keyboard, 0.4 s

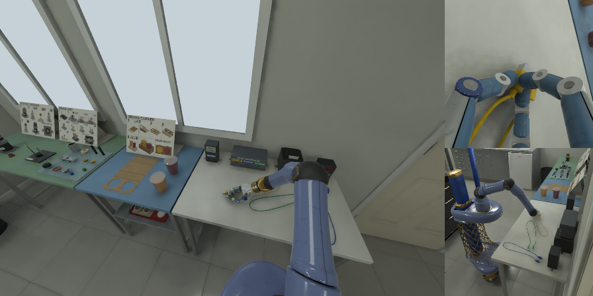R 49 753 507, -81 58 7, -22 -40 89, 6, tips 0 -10 146, 7 4 142, -10 11 146. Base. Camera 779, 0 62 79, 100 0 0

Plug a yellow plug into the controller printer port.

> d3 r34 w17 k7 e9 j1 x6
